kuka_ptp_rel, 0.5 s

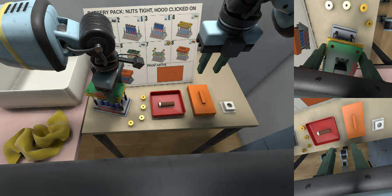R joints 119 45 -76 115 -83 102 71, 447 -189 1020, 2 1 -100, 1 -100 -1, 35. L joints 121 28 -98 108 -89 83 -26, 459 89 912, 1 0 -100, -96 26 -1, 69. Torso joints 406. Base. Head -3 58. Camera 183 -4 1297, 53 -3 -84, -5 -100 0

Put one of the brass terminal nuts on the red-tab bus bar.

R: PTP_REL {A1 -0.21, A2 0.42, A3 0.10, A4 -0.28, A5 0.34, A6 0.30, A7 -0.41}
L: PTP_REL {A1 -1.20, A2 -0.23, A3 -0.80, A4 -0.21, A5 -1.33, A6 -0.97, A7 0.16}
L: GRIP(60.9)
SET_torso({t1 0.8})
